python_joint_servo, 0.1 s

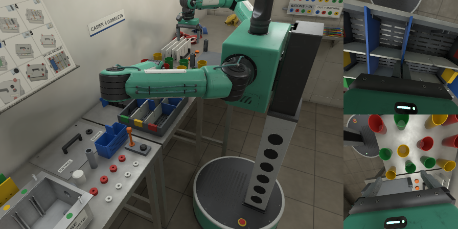R joints 109 55 -91 119 -73 98 -27, 475 -241 1108, -1 0 -100, 100 5 -1, 110. L joints 100 41 -113 123 -93 72 -96, 461 156 907, 0 0 -100, -5 100 0, 3. Torso joints 624. Base. Camera -105 993 1618, 40 -68 -61, -88 -48 -4
right.servo_j([1.905, 0.959, -1.585, 2.085, -1.272, 1.702, -0.478])
right.gripper.move(0.110)
left.servo_j([1.744, 0.720, -1.968, 2.147, -1.621, 1.265, -1.684])
left.gripper.move(0.003)
torso.move(0.624)
base.move(0.000, 0.000, 0.000)

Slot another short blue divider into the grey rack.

left.servo_j([1.744, 0.721, -1.968, 2.147, -1.620, 1.266, -1.686])
left.gripper.move(0.022)
